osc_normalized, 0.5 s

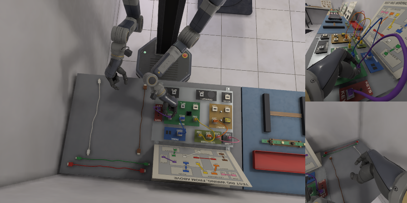R 500 -219 229, 44 39 -81, 67 -74 0, 17, tips 16 25 124, 15 70 125, 6 44 74, -10 40 66, -22 39 59. L 598 38 54, 68 4 -73, 0 -100 -6, 2, tips 15 -35 124, 16 -59 125, 7 -45 63, -10 -44 56, -22 -42 50. Base. Camera 811 -47 1206, -24 -1 -97, -9 100 1

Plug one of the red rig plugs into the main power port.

[0.000, 0.000, 0.000, 0.000, 0.000, 0.000, 0.64, 0.000, 0.000, 0.000, 0.000, 0.000, 0.000, 0.000, 0.000, 0.000, 0.000, 0.000, 0.000, 0.000, 0.000, 0.000, -0.004, 0.014, -0.006, 0.000, 0.000, 0.000, 1.00, 0.003, -0.059, -0.024, 0.013, 0.057, -0.028, 0.000, 0.000, 0.000, 0.000, 0.000, 0.000, 0.000, 0.000, 0.000, 0.000, 0.000, 0.000]
